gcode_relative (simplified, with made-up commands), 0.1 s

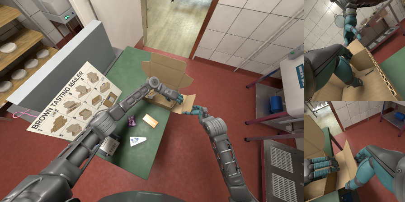R 456 -218 933, 32 63 -70, 59 -71 -37, 76, tips 15 1 124, 21 92 125, 5 92 125, -13 92 121. L 524 -134 901, 0 -40 -91, 31 87 -38, 65, tips 15 -7 125, 21 -86 125, 4 -87 125, -13 -87 122. Base. Head 5 66. Camera 219 5 1567, 41 3 -91, 8 -100 0

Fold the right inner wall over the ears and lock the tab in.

T1 G91 G1 X0.5 Y4.8 Z4.0 A-0.4 B-1.0 C1.0 S75.1
T2 G91 G1 X3.9 Y11.5 Z-0.8 A0.0 B0.0 C0.0 S65.4
